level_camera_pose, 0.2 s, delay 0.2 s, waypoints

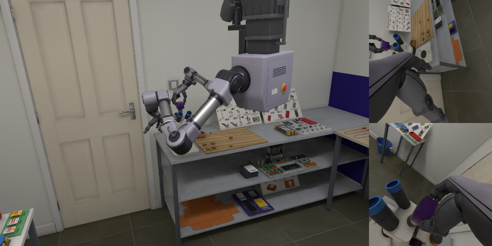R -57 501 1868, 0 100 0, -95 0 -32, 43, tips 15 18 124, 23 76 125, 5 76 126, -12 43 55, -28 40 50. L -199 525 1403, -42 90 7, -61 -23 -76, 96, tips 15 12 123, 26 -106 124, 5 -106 125, -16 -106 122, -40 -102 103. Base. Camera 1639, -2 33 94, 100 5 0
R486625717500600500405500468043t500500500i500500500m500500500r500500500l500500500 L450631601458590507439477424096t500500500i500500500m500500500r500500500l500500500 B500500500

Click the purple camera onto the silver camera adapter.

R486627717500600500405500468029t504543484i498477495m500478492l500499500 L450631601458591507439478424096i500499500 B500501500
